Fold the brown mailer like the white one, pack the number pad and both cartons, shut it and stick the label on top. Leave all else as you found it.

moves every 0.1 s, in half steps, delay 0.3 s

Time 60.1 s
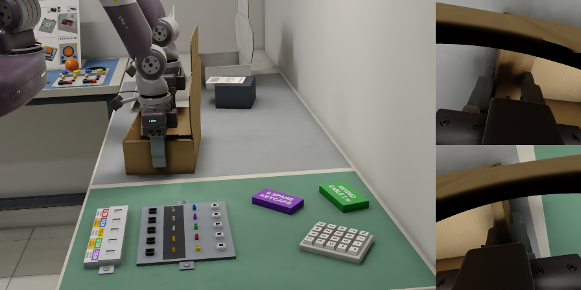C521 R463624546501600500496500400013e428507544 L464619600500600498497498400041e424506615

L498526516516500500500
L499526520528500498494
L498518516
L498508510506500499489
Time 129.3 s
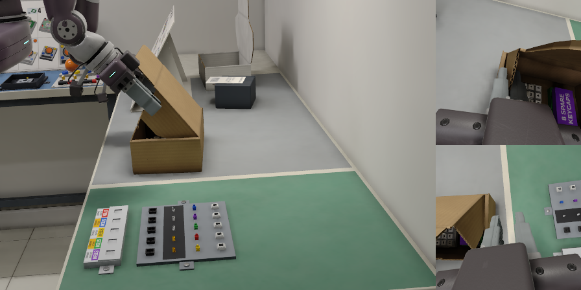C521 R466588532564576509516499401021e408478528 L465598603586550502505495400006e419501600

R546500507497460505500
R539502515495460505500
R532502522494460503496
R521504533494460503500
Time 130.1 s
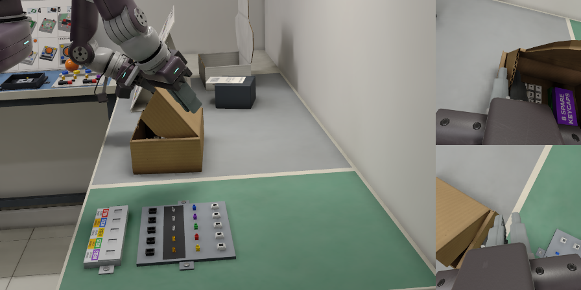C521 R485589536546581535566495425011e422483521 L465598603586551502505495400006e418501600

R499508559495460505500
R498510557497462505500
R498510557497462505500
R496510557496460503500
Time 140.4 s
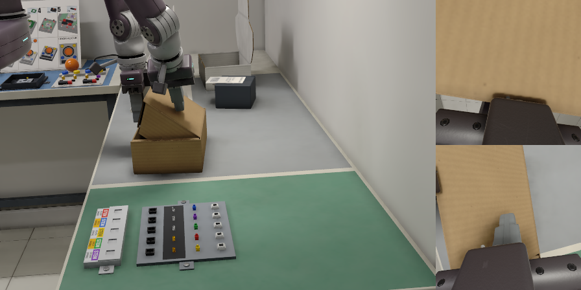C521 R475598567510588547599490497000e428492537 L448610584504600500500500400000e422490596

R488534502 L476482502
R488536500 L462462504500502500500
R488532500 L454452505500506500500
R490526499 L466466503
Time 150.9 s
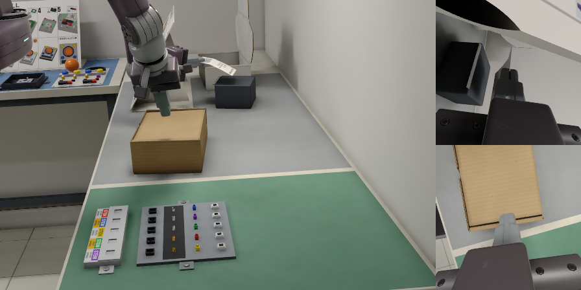C521 R468595549509588547600491496000e425486525 L484593674567509574517402497000e430522631

hold
hold
hold
L494496473500516500500
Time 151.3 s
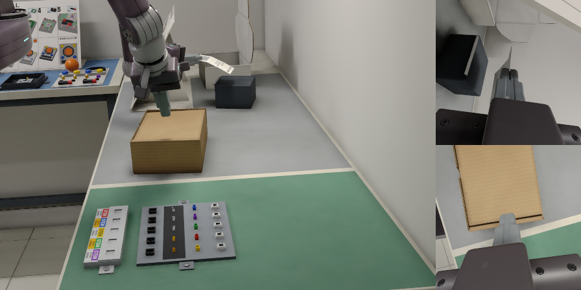C521 R469595549509588547600491496000e425486525 L483591669567509574517402497000e430519626

L488496445500532500500
L484496432500540500500
L486498433500540500500
L486498433500540500500
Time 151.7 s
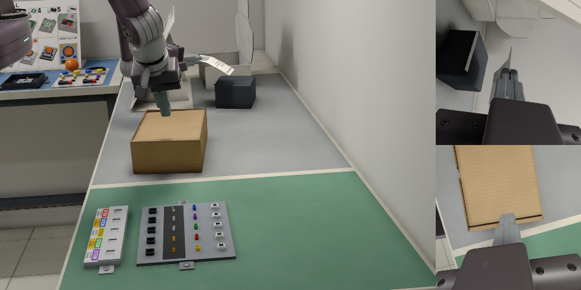C521 R469595549509588547600491496000e425486525 L483591666572509569517402496000e430518626

L484498434500540500500
L484496432500540498500
L482498430500542498500
L482498430500542500500
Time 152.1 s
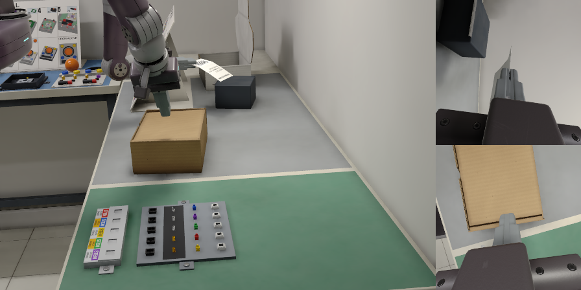C521 R468595549509588547600491496000e425486525 L480591652588509546515402491000e427517625

L482498432500540500500
L480498432500540500500
L480498430500542500500
L480498430500542500500
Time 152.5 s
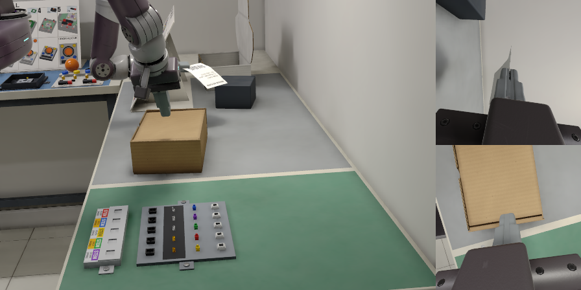C521 R468595549509588547600491496000e425486525 L476590638598509520512402487000e425517626

L480496430500542498500
L478496431500542498500
L476496431500542500500
L475498429500542500500
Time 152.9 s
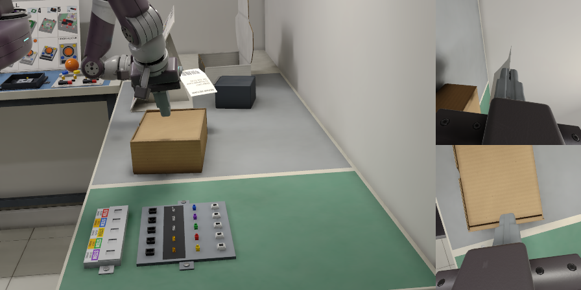C521 R468595549509588547600491496000e425486525 L473590623599510492508402484000e424517629

L473498429500542500500
L474498431500540500500
L474496437500538500500
L484498460500526500500
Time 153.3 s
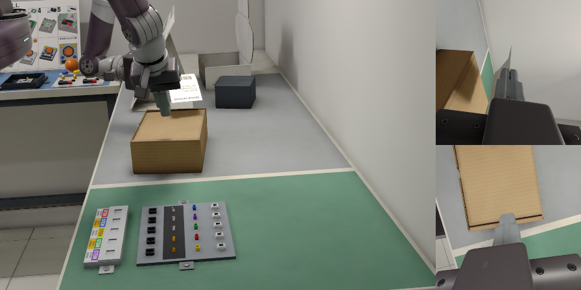C521 R468595549509588547600491496000e425486525 L468590609593509464503402483000e424517631

L491498483
hold
L498498500
R499498506 L498504498
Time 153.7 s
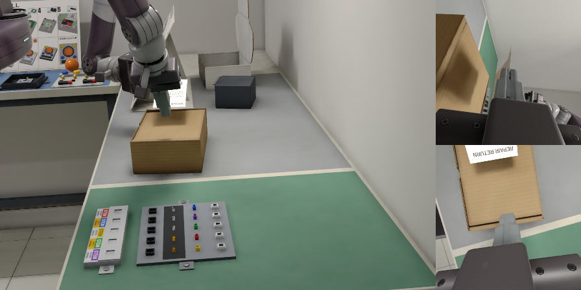C521 R468595549509588547600491496000e425486525 L465590599583510446500402482000e424517632

R498502543 L498526488
R498504583 L499548478
R500506607 L499556482
R501512605 L497552490
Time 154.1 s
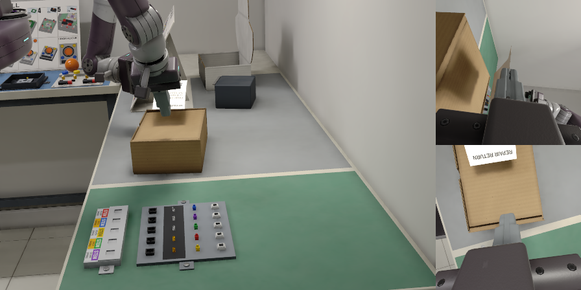C521 R469595550510588547600491496000e425486525 L465590598583509445499402482000e424517632

R500538583 L496544499
R498562555 L496532501
R498556527 L498518500
R497534509
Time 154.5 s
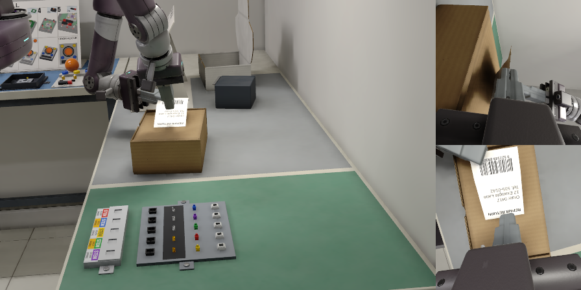C521 R469597570509588546600491496000e426488538 L465602595583509445499402483000e425528628

R498520498 L498498500
R498518498
R498512498
hold
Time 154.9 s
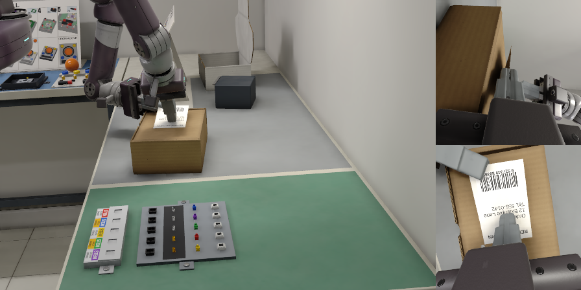C521 R469607576509588547600491496000e429497543 L465605595583509445499402482000e425532628

R498506498
hold
L498496500500500500512
L498492500
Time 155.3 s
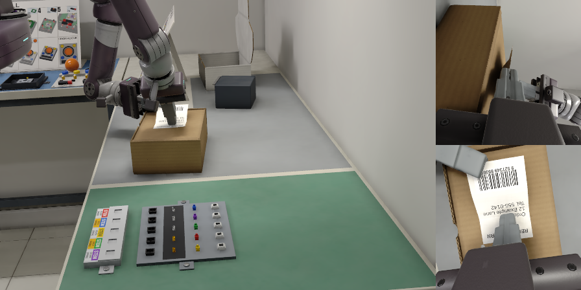C521 R469609576510588547600491496000e429499543 L465605595583509445500402482000e425532628

L497486507
L495488533
R498504500 L493486564500500500509
R499490508 L500468583
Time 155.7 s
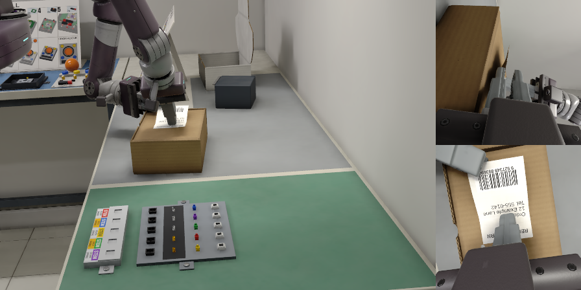C521 R469609576510588547600491496000e429499543 L465604595583510445500402482012e425532628

R499478520 L509444590500500498510
R500486540 L513430591
R498504553 L513426591500502500509
R498518539 L516428593
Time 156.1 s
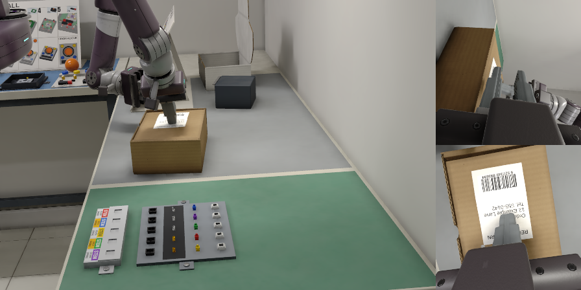C521 R469608577509588547600491496000e429498544 L464599609583510445500402482031e423528641

R498516516 L517432586
R499494508 L510456555
R499480518
R502486540 L500496500
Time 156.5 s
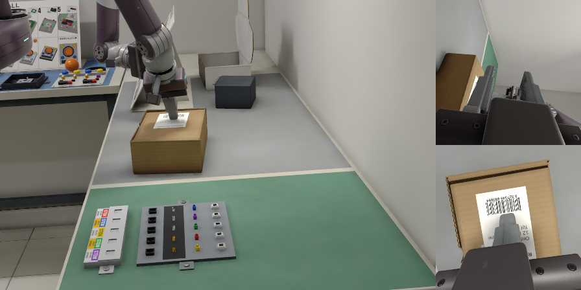C521 R470609585510588547600491496000e429499549 L467585628583510445500402482040e417513658

R500506553
R497520537
R498520512
R498512498
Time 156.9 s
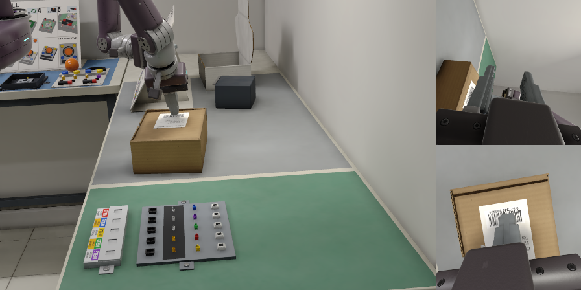C521 R470607591509588547600491496000e428498552 L468582633583510445500402482040e414508662

hold
hold
hold
hold
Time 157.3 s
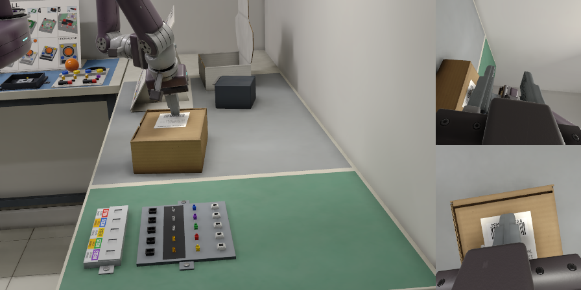C521 R470609595510588547599491496000e428501555 L468581632583510445499402482040e414508662

L502498498
hold
hold
hold
R495472493
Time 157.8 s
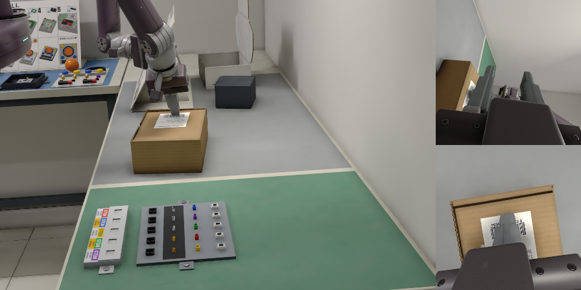C521 R470609595510588547599491496000e428501555 L468581633583510445499402482040e415508662

R492432485500500500514 L500498498
R486414460
R470426432500500500521
R463438416
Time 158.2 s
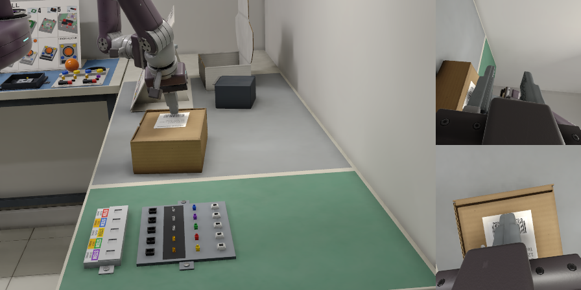C521 R470605594510588547600491496000e428500555 L469582633583510445500402482040e415508662

R463446413500498502513
R462448411
R465452416
R476468445
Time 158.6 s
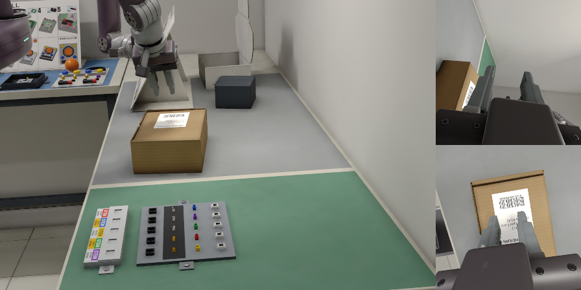C521 R464591581510588547599491496040e422484547 L468581632583510444499402482040e415508662

R489486477498500500500
R495496495
hold
hold
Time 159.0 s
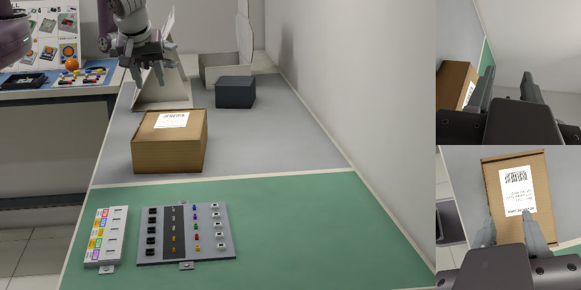C521 R459583568510588547600491496040e417475537 L469581632583510445499402482040e415508662

hold
hold
hold
hold
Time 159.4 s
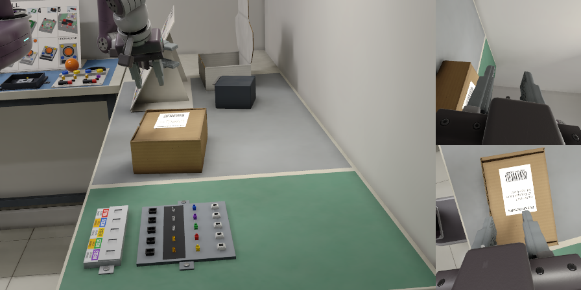C521 R459583568510588546600491496040e416474537 L469581632583510445500402482040e415508662

hold
hold
hold
hold
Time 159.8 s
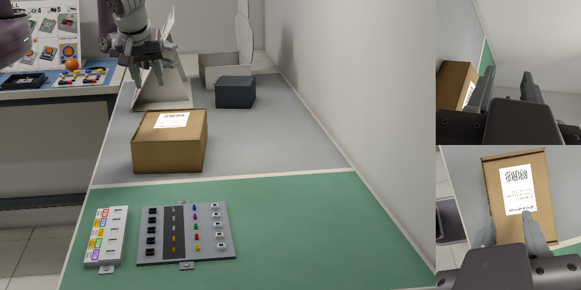C521 R459583568510588546600491496040e416474537 L469581632583510445500402482040e415508662

hold
hold
hold
hold
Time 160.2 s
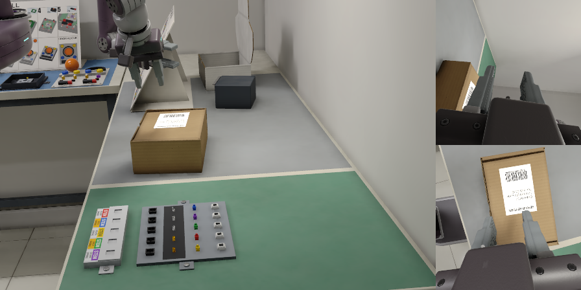C521 R459583568510588546600491496040e416474537 L469581632583510445500402482040e415508662

done
